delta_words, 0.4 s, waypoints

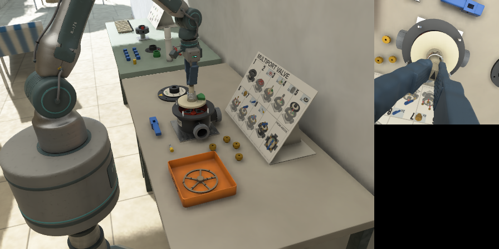R -11 536 1180, 0 100 0, -28 0 96, 9. Base. Camera 749, -3 53 85, 100 5 0

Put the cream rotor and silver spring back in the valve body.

R right 4 down 19 near 3 tipaway 0 close 9 B500500500
